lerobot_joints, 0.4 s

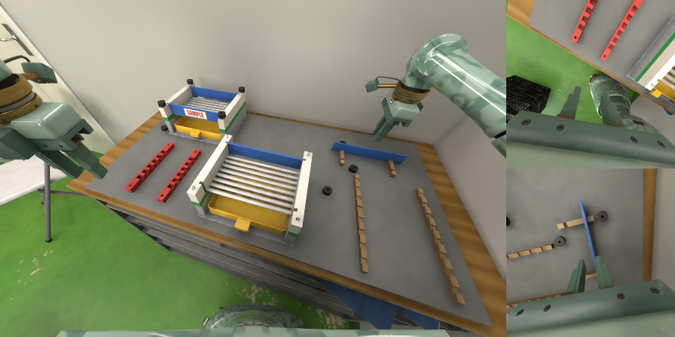R joints 90 48 -65 69 122 -127 -8, 602 -391 117, 2 0 -100, 95 -31 1, 20. L joints 139 71 -105 129 154 -121 99, 375 300 220, 1 0 -100, -2 -100 0, 36. Torso joints 246. Base. Head 0 50. Camera 183 0 455, 64 0 -77, 0 -100 0
{"right_j1.pos": 90.4, "right_j2.pos": 47.6, "right_j3.pos": -64.9, "right_j4.pos": 69.3, "right_j5.pos": 121.6, "right_j6.pos": -127.1, "right_j7.pos": -8.4, "right_grip.pos": 18, "left_j1.pos": 139.4, "left_j2.pos": 70.9, "left_j3.pos": -105.2, "left_j4.pos": 129.1, "left_j5.pos": 153.5, "left_j6.pos": -121.3, "left_j7.pos": 98.8, "left_grip.pos": 33, "t1.pos": 245.5, "forward.pos": 0.0, "left.pos": 0.0, "turn_left.pos": 0.0, "pan.pos": -0.1, "tilt.pos": 50.1}

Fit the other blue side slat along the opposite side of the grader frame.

{"right_j1.pos": 88.2, "right_j2.pos": 47.6, "right_j3.pos": -63.9, "right_j4.pos": 68.0, "right_j5.pos": 118.1, "right_j6.pos": -124.3, "right_j7.pos": -11.7, "right_grip.pos": 18, "left_j1.pos": 139.4, "left_j2.pos": 70.9, "left_j3.pos": -105.2, "left_j4.pos": 129.1, "left_j5.pos": 153.5, "left_j6.pos": -121.3, "left_j7.pos": 98.8, "left_grip.pos": 33, "t1.pos": 245.5, "forward.pos": 0.0, "left.pos": 0.0, "turn_left.pos": 0.0, "pan.pos": -0.1, "tilt.pos": 50.1}
